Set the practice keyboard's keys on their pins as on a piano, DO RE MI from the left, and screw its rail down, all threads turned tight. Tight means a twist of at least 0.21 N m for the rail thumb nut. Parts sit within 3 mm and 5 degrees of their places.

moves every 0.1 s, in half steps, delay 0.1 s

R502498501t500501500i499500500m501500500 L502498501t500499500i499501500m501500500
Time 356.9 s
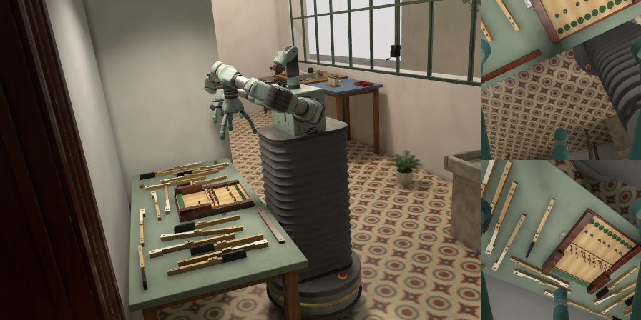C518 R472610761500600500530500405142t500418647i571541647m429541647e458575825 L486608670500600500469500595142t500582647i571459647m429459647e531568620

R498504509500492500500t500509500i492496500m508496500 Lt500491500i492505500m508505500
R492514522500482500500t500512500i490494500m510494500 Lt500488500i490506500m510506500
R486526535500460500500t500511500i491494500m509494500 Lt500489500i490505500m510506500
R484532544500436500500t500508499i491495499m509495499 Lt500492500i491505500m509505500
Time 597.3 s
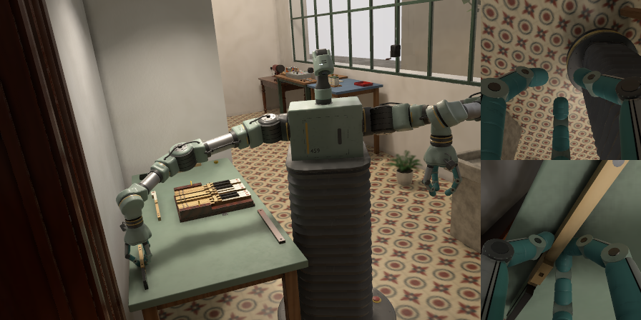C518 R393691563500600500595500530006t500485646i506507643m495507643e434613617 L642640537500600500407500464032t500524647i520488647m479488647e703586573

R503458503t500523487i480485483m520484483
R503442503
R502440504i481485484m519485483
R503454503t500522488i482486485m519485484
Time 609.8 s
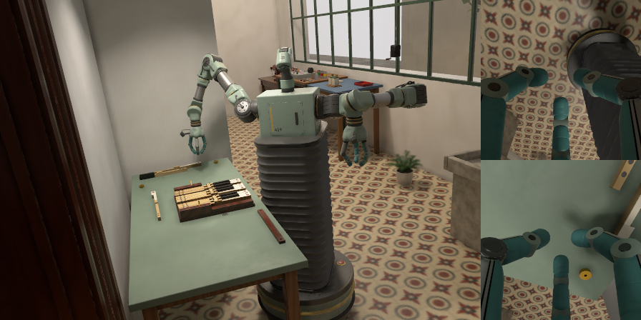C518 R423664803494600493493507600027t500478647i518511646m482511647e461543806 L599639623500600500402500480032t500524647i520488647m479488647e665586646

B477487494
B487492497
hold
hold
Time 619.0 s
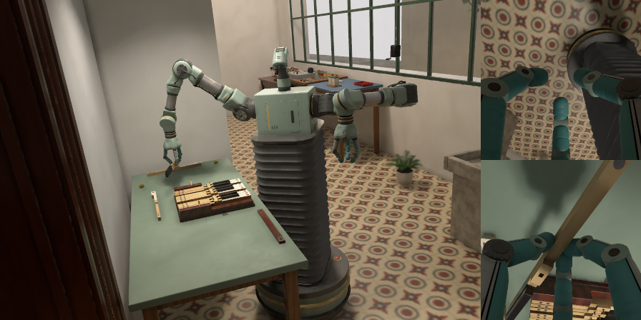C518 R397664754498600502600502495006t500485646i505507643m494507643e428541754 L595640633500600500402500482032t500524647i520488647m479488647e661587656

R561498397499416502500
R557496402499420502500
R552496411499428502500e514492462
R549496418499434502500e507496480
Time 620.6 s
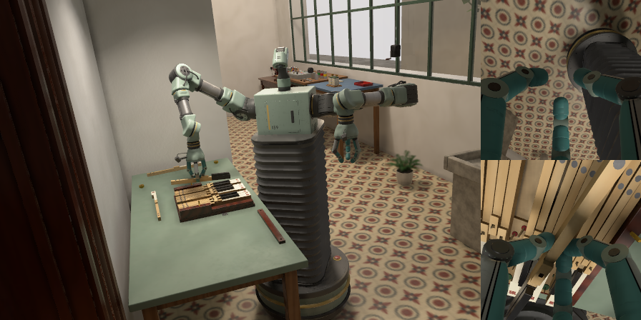C518 R435664688497600495486505599006t500485646i505507643m494507643e427548734 L595640633500600500402500482032t500524647i520488647m479488647e661587656

R531554451e470580451
R515550476e476564469
R505532494e483540486
R502516501
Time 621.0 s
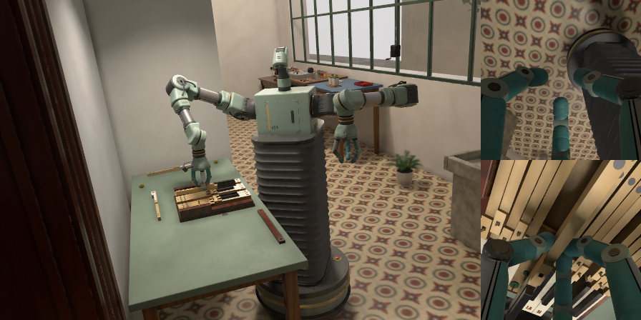C518 R440673679498600494475505597006t500485646i505507643m494507643e422559726 L595640632500600500402500482032t500524647i520488647m479488647e661587656

hold
hold
hold
hold
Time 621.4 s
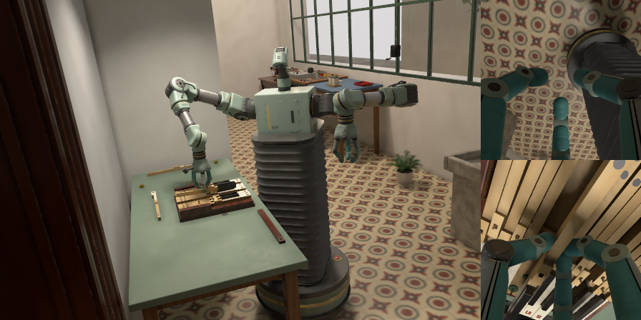C518 R440674679498600494475506597006t500485646i505507643m494507643e421562725 L595640633500600500402500482032t500524647i520488647m479488647e662587656

hold
hold
R499498504
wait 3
R497500500
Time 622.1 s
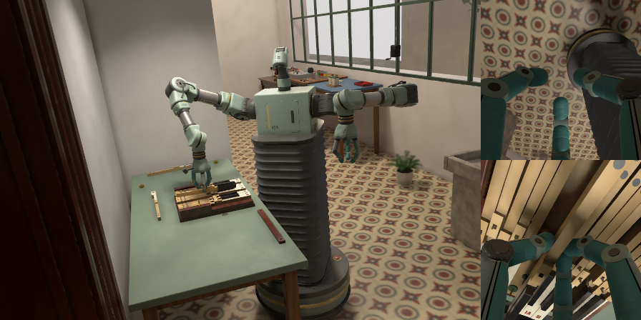C518 R440674679498600494475506597006t500485646i505507643m494507643e421562725 L595640633500600500402500482032t500524647i520488647m479488647e661587656

R494502498e493516499
R495506496e489522501
R498506499e487526502
R499508502502500501500e493520496
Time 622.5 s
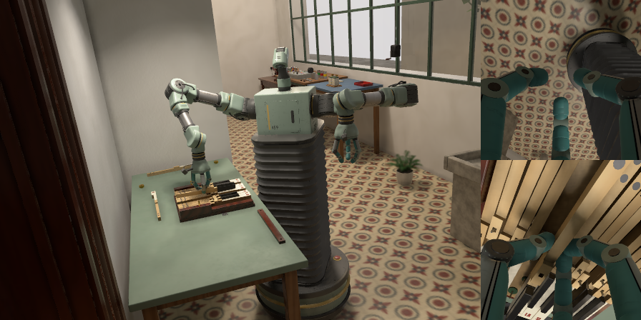C518 R439675679498600494475505597006t500485646i505507643m494507643e420563726 L595640633500600500402500482032t500524647i520488647m479488647e661587656

R500508503500500503500
R500510503
R502512501
R502512501497500503500
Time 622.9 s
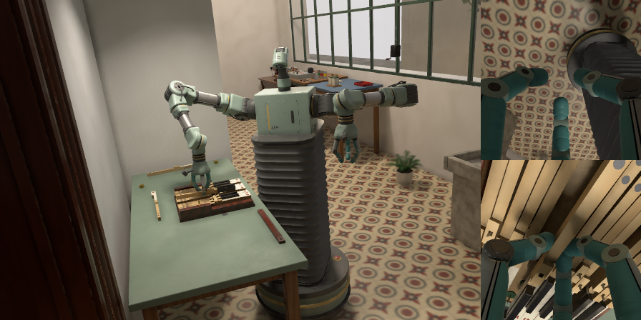C518 R439677679497600494475505597006t500485646i505507643m494507643e419566725 L595640633500600500402500482032t500524647i520488647m479488647e661587656

R500514503499500504500
R500514503499500504500
R500514503
R500508503499500502500
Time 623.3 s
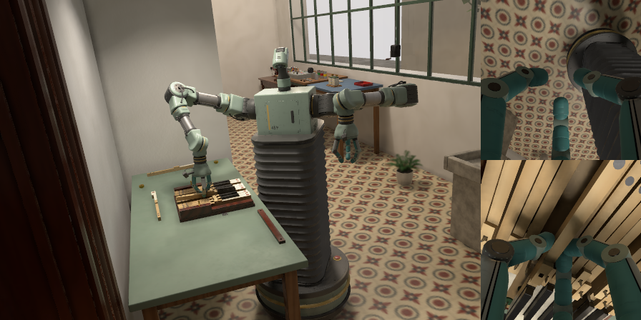C518 R439680679495600494475505597006t500485646i505507643m494507643e419567723 L595640633500600500402500482032t500524647i520488647m479488647e661587656

R500504503
hold
hold
hold
Rt500512495i490492493m510492493
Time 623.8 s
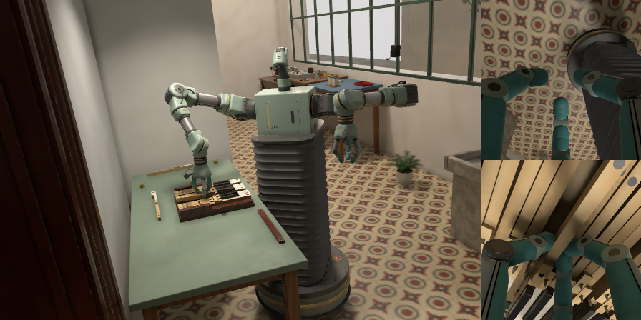C518 R439681679495600493475505597006t500485646i505507643m495507643e419568723 L595640633500600500402500482032t500524647i520488647m479488647e661587656

Rt500499500i499500500m501500500
Rt500499500i501501500m499501500
Rt500498499i502501500m497501500
Rt500498499i503502499m496502500
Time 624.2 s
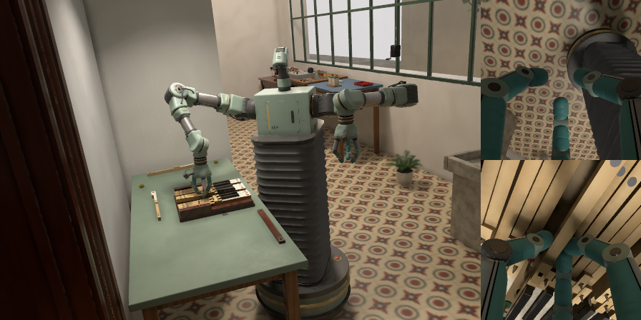C518 R439680679495600493475505597010t500482646i507508643m494508643e419568723 L595640633500600500402500482032t500524647i520488647m479488647e661587656

hold
Rt500498500i501501500
Rt500501500
Rt500501500m497502501
hold
Rm497502502
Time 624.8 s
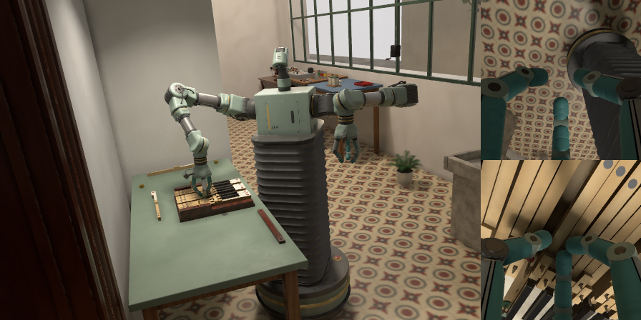C518 R439681679495600493475505597014t500481646i509510643m492509642e419568723 L595640633500600500402500482032t500524647i520488647m479488647e661587656

Rm497502502
hold
Rm497502502
R500496503t500497500i504502500m492504502
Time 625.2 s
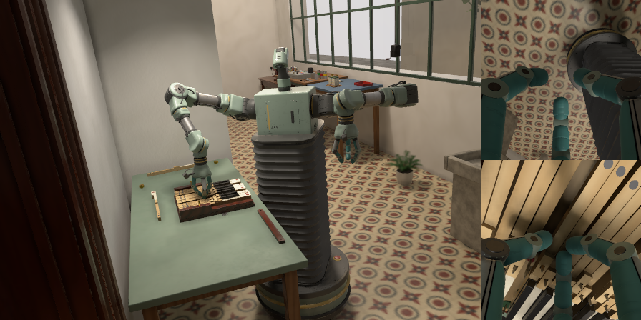C518 R439680679495600493475505597014t500481646i509510643m491509643e419568723 L595640633500600500402500482032t500524647i520488647m479488647e661587656

R500478503t500496501i508502502m488505504
R499454504t500496501i509502503m484505505
R492424522i508501503m484505505
R481406544m493501502
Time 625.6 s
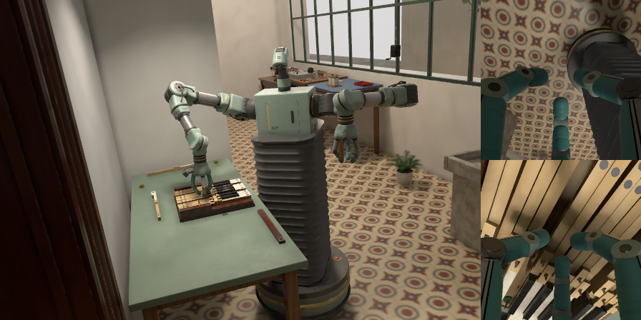C518 R438675679495600493475505597031t500477646i517511646m477513647e420564726 L595640633500600500402500482032t500524647i520488647m479488647e661587656

R464418580t500499500m501499499
R449446609m504498499
R439476627503500500500i501501500
R436492634504498498500
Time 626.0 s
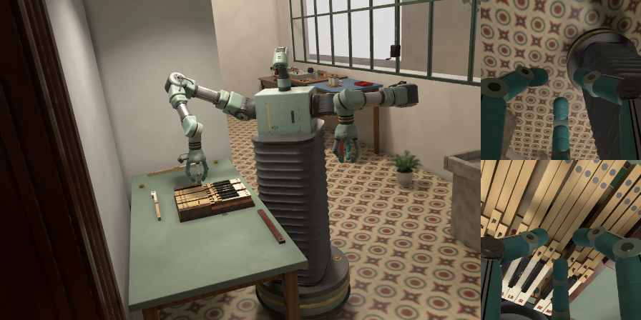C518 R433665691495600493475506597032t500476646i520512646m478513647e418558741 L595640633500600500402500482032t500524647i520488647m479488647e662587656

R435500636
R435502636i501500500e506504639
R437502636503498500500e519492626
R436500637504498498500e531476605
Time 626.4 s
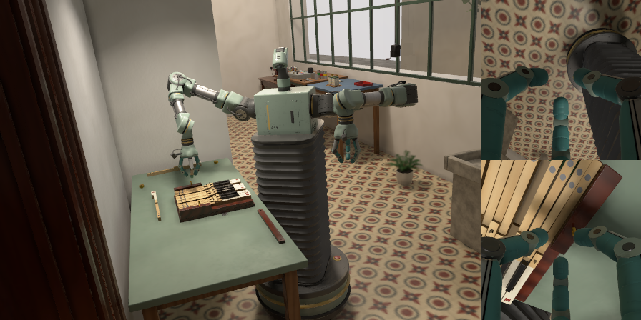C518 R422665713496600494474505596032t500476646i521512646m479512647e415560767 L595640633500600500402500482032t500524647i520488647m479488647e661587656

R436500637
R435500639
R435500639503500500500
R435500639
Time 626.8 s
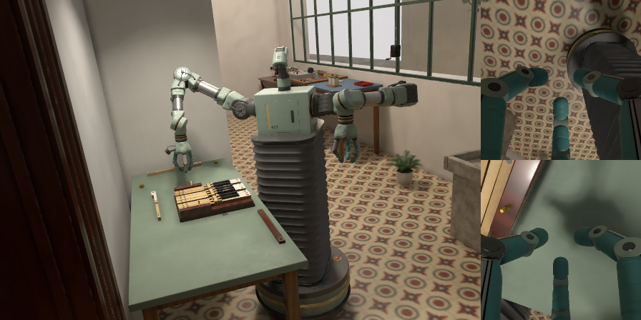C518 R411665735497600495473504596032t500476646i521512646m479512647e421556784 L595640633500600500402500482032t500524647i520488647m479488647e661586656

R435500639504500498500
R435500639
R436500637504498498500
R436500637
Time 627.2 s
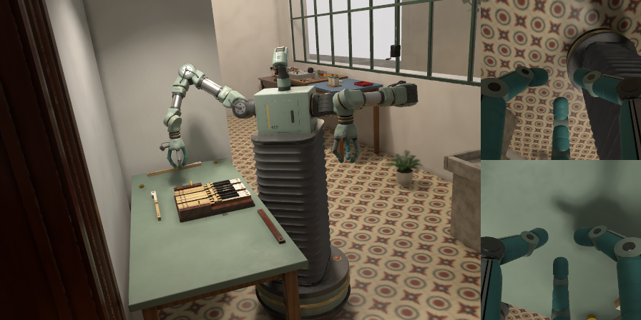C518 R400666757498600496473503596032t500476646i521512646m479512647e428553796 L595640633500600500402500482032t500524647i520488647m479488647e661586656

R436500637
R436500637503498500500
R436500637
R436500637504496498500
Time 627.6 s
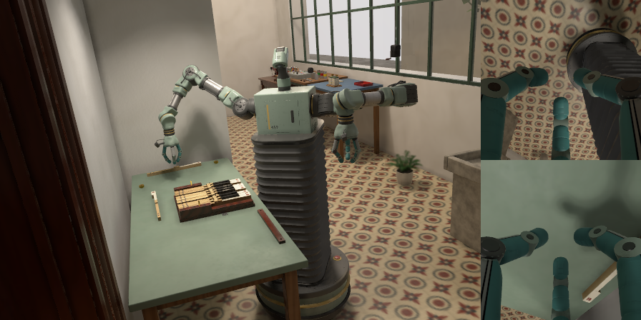C518 R390666779499600497473502596032t500476646i521512646m479512647e432556806 L595640633500600500402500482032t500524647i520488647m479488647e661586656

R437502636
R439508634
R442526627503498500500
R448542614
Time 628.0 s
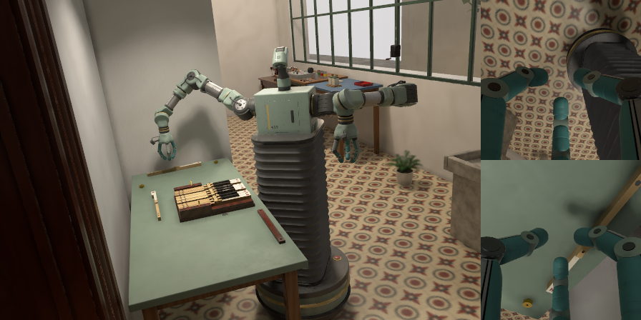C518 R379667801500600498471502596032t500476646i521512646m479512647e433563813 L595640633500600500402500482032t500524647i520488647m479488647e661586656

R461552583
R477550549
R490534521
R499516507
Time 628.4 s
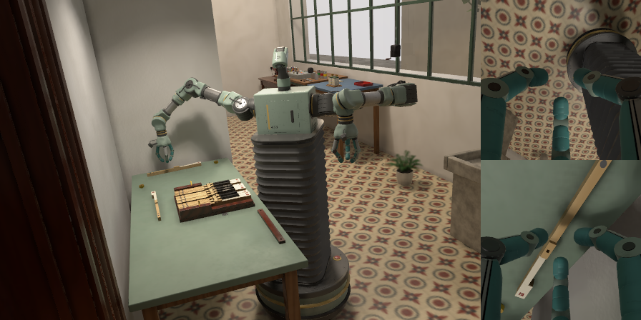C518 R373675814500600499471501596032t500476646i521512646m479512647e430574815 L595640633500600500402500482032t500524647i520488647m479488647e661586656

hold
hold
hold
hold
hold
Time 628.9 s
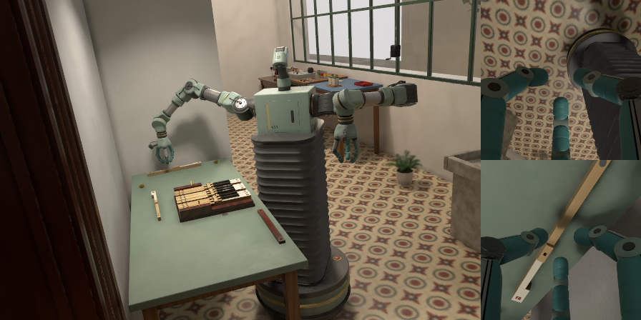C518 R372677814500600499471501596032t500476646i521512646m479512647e429576815 L595640633500600500402500482032t500524647i520488647m479488647e661586656

hold
R504496498
hold
hold
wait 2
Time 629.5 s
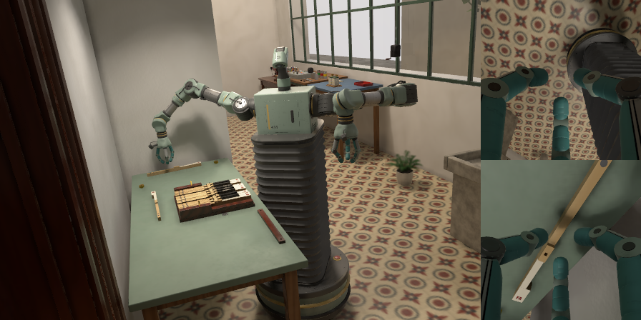C518 R373677814500600499471501596032t500476646i521512646m479512647e429575815 L595640633500600500402500482032t500524647i520488647m479488647e661586656

R500512506
R499530510
R499554510
R499568510
R500564506
